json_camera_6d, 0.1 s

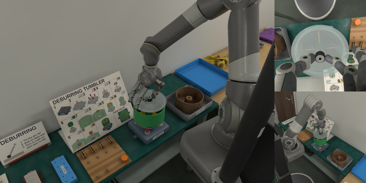R 63 26 1165, 0 77 64, -87 31 -38, 24, tips 0 -25 175, 30 94 176, 0 22 178, -30 95 176. Base. Camera 1812, -1 -77 -64
{"arm": {"position": [0.063, 0.026, 1.165], "rotation": [0.487, 0.560, -0.670, -0.873, 0.310, -0.376], "gripper": 0.024, "thumb": [0.000, -0.025, 0.175], "index": [0.030, 0.094, 0.176], "middle": [0.000, 0.022, 0.178], "ring": [-0.030, 0.095, 0.176]}, "base": [0.000, 0.000, 0.000]}

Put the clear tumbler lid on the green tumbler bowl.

{"arm": {"position": [0.063, 0.032, 1.170], "rotation": [0.487, 0.559, -0.670, -0.873, 0.310, -0.376], "gripper": 0.009, "thumb": [0.000, -0.013, 0.171], "index": [0.030, 0.094, 0.176], "middle": [0.000, 0.002, 0.170], "ring": [-0.030, 0.094, 0.176]}, "base": [0.000, 0.000, 0.000]}
